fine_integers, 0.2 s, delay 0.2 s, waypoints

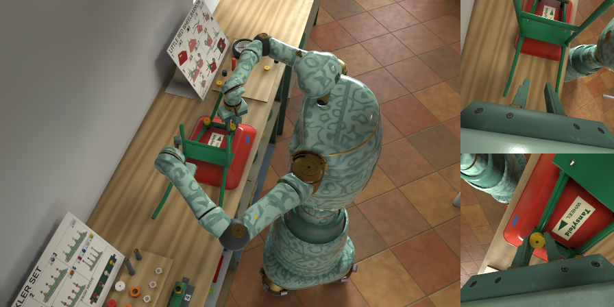R 415 -57 957, 0 0 -100, 70 71 0, 27. L 474 297 1085, 0 -42 -91, -100 0 0, 30. Base. Camera 63 1087 2391, 18 -57 -80, -95 -30 0
41509,-5705,95681,11894,29059,33,2731,47375,29651,108543,19763,-19835,4333,3046,0,0,0

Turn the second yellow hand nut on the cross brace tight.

41455,-5673,95587,24033,20257,94,0,47427,29604,108492,19771,-19819,4323,3046,-7,6,1
